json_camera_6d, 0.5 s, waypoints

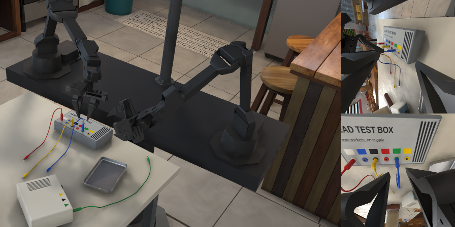R -311 11 1558, -20 94 26, 96 25 -15, 30. L -202 41 1532, -79 18 58, 32 94 14, 66. Camera 1010, 13 -83 -55
{"right": {"position": [-0.311, 0.011, 1.558], "rotation": [0.205, -0.218, 0.954, 0.958, 0.246, -0.150], "gripper": 0.030}, "left": {"position": [-0.202, 0.041, 1.532], "rotation": [0.522, -0.294, 0.800, 0.316, 0.939, 0.139], "gripper": 0.066}}

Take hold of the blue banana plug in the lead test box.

{"right": {"position": [-0.311, 0.021, 1.563], "rotation": [0.205, -0.218, 0.954, 0.958, 0.246, -0.150], "gripper": 0.030}, "left": {"position": [-0.207, 0.047, 1.536], "rotation": [0.497, -0.318, 0.807, 0.292, 0.937, 0.190], "gripper": 0.066}}
